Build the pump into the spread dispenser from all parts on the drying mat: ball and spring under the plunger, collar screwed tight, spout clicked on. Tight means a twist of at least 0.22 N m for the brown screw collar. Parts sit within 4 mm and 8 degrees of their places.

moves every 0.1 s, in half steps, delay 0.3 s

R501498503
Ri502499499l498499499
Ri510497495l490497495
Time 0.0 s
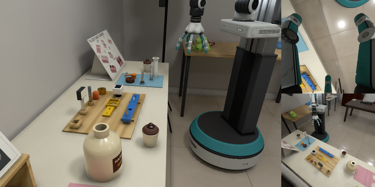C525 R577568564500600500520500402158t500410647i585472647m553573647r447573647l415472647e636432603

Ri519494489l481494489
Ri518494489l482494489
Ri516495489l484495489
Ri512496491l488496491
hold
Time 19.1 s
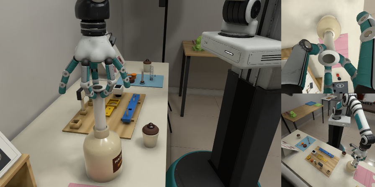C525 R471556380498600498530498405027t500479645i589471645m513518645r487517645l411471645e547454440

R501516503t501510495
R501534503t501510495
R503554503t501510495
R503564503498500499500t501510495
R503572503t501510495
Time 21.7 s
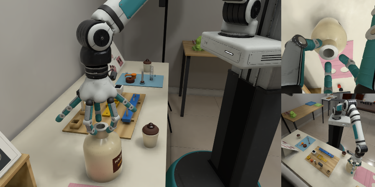C525 R471582380499600497530498405053t500466646i612464630m521528647r480528647l388464630e541465435

R505452556496512505500t500505500m497496500
R507472594495522507500t500504500m497496500r503496500
R507494620494528508500t500503499i499500501m498497499r503496499l501500501
R507508630494532508500t500501500i500499500m499498500r501498500l500499500
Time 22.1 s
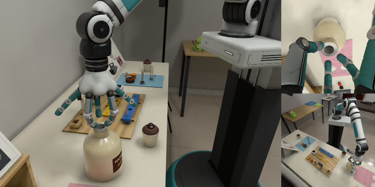C525 R471576383498600497528498404038t500474647i613464629m516522647r484522647l387464629e542461437

R508510633494534510500t500502499i499500500m498498499r502498499l501500500
R508510633495536511500t500500501i500500499m499500500r500499500l500500499
R508510631495538511500
R508510631494540510500i501500499l499500499
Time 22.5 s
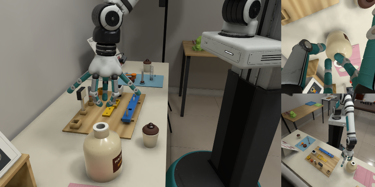C525 R471574405491599493510494401028t500478646i613463629m513518647r487518647l387463629e546448450

R506510632494542510500i500500501l500500501
R506510632494544510500i501500500r500501500l499500500
R508510631494544508500
R508510631494546508500
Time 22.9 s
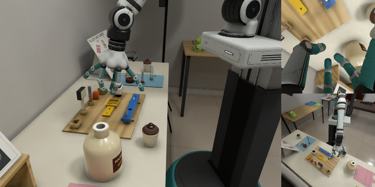C525 R472577433481598492483489402028t500478647i612463629m513518646r487517647l388463629e549440463

R507510630494548508500
R506512632495548507500
R506512632495548507500
R507512630496548505500
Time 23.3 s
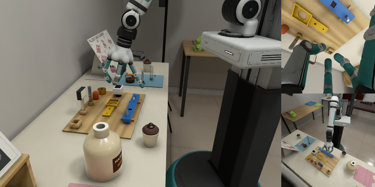C525 R473579461473596495453482414028t500478647i612464630m513518646r487518647l388464630e550437474

R507510630496548505500
R506510632495548502500
R505510634495548502500
R505510634495546502500
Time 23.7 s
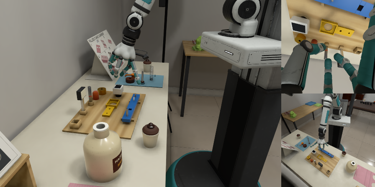C525 R474581486468595500429476433028t500478647i612464630m513518646r487518647l388464630e549437485

R506510632494546500500
R506510632494546498500
R506512632494544498500
R506510632494542498500
